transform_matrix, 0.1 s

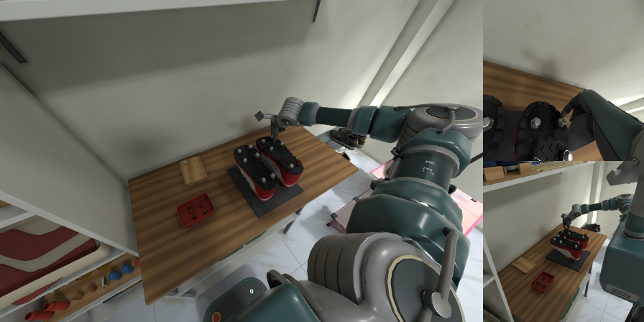R 538 -455 191, 0 0 -100, 87 -49 0, 14, tips 15 26 124, 15 68 126, 6 43 74, -10 40 66, -21 39 60. Base. Head -30 49. Camera 120 -45 679, 57 -33 -76, -50 -87 0
matrix: 0.488 0.873 -0.002 0.538 0.873 -0.488 -0.001 -0.455 -0.002 -0.001 -1.000 0.191; gripper: 0.014; thumb: 0.015 0.026 0.124; index: 0.015 0.068 0.126; middle: 0.006 0.043 0.074; ring: -0.010 0.040 0.066; little: -0.021 0.039 0.060
base: 0.000 0.000 0.000
head: -0.525 0.855

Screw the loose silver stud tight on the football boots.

matrix: 0.476 0.879 -0.002 0.538 0.879 -0.476 0.001 -0.456 0.000 -0.002 -1.000 0.191; gripper: 0.012; thumb: 0.015 0.029 0.124; index: 0.015 0.065 0.126; little: -0.021 0.039 0.059
